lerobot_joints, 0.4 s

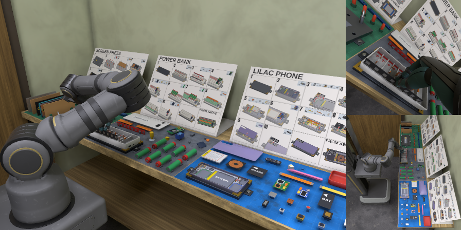R joints 37 66 94 126 -104 82 101, 415 202 62, -2 4 -100, 99 -11 -3, 0, tips 12 35 105, 18 42 105, 3 45 105. Torso joints 488. Base. Camera -188 -601 494, 74 57 -37, 61 -80 -2
{"j1.pos": 36.6, "j2.pos": 66.4, "j3.pos": 93.9, "j4.pos": 126.0, "j5.pos": -104.4, "j6.pos": 82.0, "j7.pos": 101.3, "grip.pos": 0, "thumb_x.pos": 12.2, "thumb_y.pos": 34.6, "thumb_z.pos": 105.4, "index_x.pos": 17.8, "index_y.pos": 42.4, "index_z.pos": 105.5, "middle_x.pos": 3.3, "middle_y.pos": 44.7, "middle_z.pos": 105.3, "t1.pos": 488.5, "forward.pos": 0.0, "left.pos": 0.0, "turn_left.pos": 0.0}

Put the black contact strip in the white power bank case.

{"j1.pos": 36.1, "j2.pos": 66.8, "j3.pos": 92.1, "j4.pos": 126.2, "j5.pos": -105.8, "j6.pos": 81.2, "j7.pos": 102.3, "grip.pos": 0, "thumb_x.pos": 13.5, "thumb_y.pos": 44.3, "thumb_z.pos": 101.9, "index_x.pos": 17.6, "index_y.pos": 40.6, "index_z.pos": 103.9, "middle_x.pos": 3.4, "middle_y.pos": 42.1, "middle_z.pos": 104.1, "t1.pos": 488.5, "forward.pos": 0.2, "left.pos": -0.1, "turn_left.pos": 0.0}
